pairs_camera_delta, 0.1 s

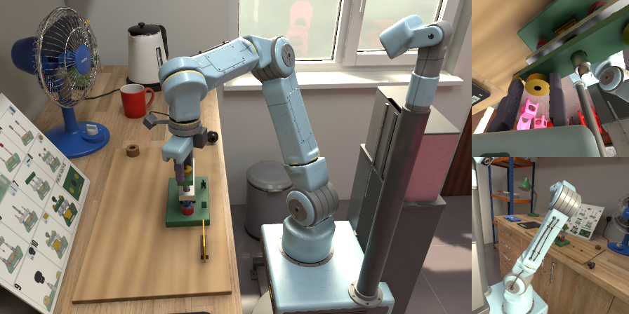R -106 18 910, -2 84 54, 27 -52 81, 37. Base. Camera 664, 1 -84 -54

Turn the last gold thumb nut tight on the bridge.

position x=+7 y=+3 z=-3 rotation rx=-0.4 ry=+22.6 rz=+14.7 grip=-13 | base forward=+0 left=+0 turn_left=+0.0
